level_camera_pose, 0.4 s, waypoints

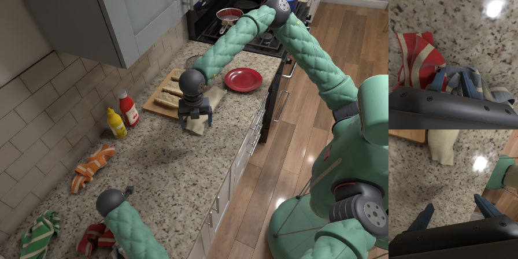R -54 743 650, -1 100 0, 100 1 3, 96. L -308 909 315, 0 100 0, 88 0 -47, 36. Base. Camera 1366, -6 76 64, 100 8 0
R487686412499600500600501503096 L423727329500600500588500453036 B500500500

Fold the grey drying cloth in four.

R487686413 L423726329499600499588500453032
